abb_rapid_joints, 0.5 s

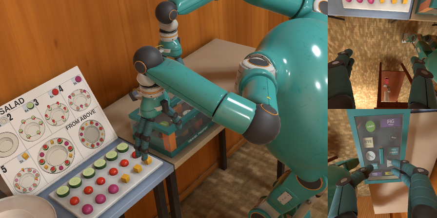R joints 151 -1 -91 53 132 -85 83, 337 265 220, 2 1 -100, 100 -1 2, 40, tips 0 -29 145, 12 28 147, -12 28 146. L joints -66 63 106 111 -69 115 -101, 105 577 254, 0 0 -100, -1 -100 0, 126, tips 0 75 145, 12 -74 147, -12 -74 147. Torso joints 433. Base. Camera -584 1210 960, 60 -58 -55, -74 -66 -12
T_ROB_R: MoveAbsJ [151.3,-1.5,-90.7,52.8,132.5,-85.0,82.5], vmax, fine, tool0;
T_ROB_R: g_MoveTo 39.8;
T_ROB_R: Set_thumb [0.0,-28.9,145.1];
T_ROB_R: Set_index [11.5,28.0,146.6];
T_ROB_R: Set_middle [-11.5,28.0,146.2];
T_ROB_L: MoveAbsJ [-65.5,63.0,106.3,111.3,-69.0,114.7,-101.0], vmax, fine, tool0;
T_ROB_L: g_MoveTo 126.1;
T_ROB_L: Set_thumb [0.0,75.1,145.4];
T_ROB_L: Set_index [11.5,-74.1,146.5];
T_ROB_L: Set_middle [-11.5,-74.1,146.5];
Set_torso [432.5];
Set_base [0.0,0.0,0.0];

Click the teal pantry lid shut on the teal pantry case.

T_ROB_R: MoveAbsJ [152.1,-1.5,-89.7,50.7,132.6,-87.3,81.8], vmax, fine, tool0;
T_ROB_R: g_MoveTo 40.2;
T_ROB_R: Set_thumb [0.0,-28.4,145.0];
T_ROB_R: Set_index [11.5,28.4,146.6];
T_ROB_R: Set_middle [-11.5,29.3,146.0];
